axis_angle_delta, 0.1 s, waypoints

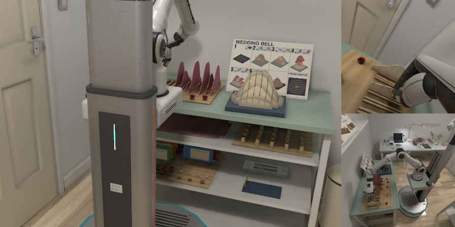R 686 172 856, -1 7 -100, 13 99 7, 0, tips 21 58 176, 24 75 178, 9 62 97, -14 57 86, -30 57 77. Base. Camera -1278 -541 1372, 89 29 -35, 32 -95 2

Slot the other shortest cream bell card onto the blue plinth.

position: 0.0 0.0 0.2; rotation: 0.71 -0.68 0.15 0.5; thumb: 0.1 1.0 -0.3; index: 0.2 -1.2 -0.4; middle: 0.0 0.0 -0.3; ring: -0.1 0.1 -0.3; little: 0.0 0.1 -0.2
base: 0.0 0.0 0.0
